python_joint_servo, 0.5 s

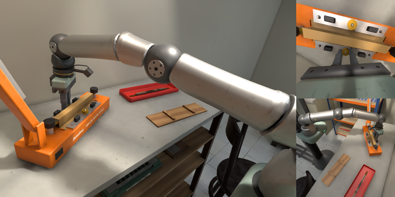R joints -19 72 -3 28 3 78 149, 740 234 84, 2 1 -100, -75 67 -1, 22. Torso joints 547. Base. Camera 107 484 465, 59 -67 -45, -70 -71 13
arm.servo_j([-0.335, 1.262, -0.055, 0.494, 0.055, 1.368, 2.609])
arm.gripper.move(0.022)
torso.move(0.547)
base.move(0.000, 0.000, 0.000)

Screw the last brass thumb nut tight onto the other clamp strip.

arm.servo_j([-0.323, 1.255, -0.008, 0.510, 0.007, 1.361, 2.194])
arm.gripper.move(0.037)
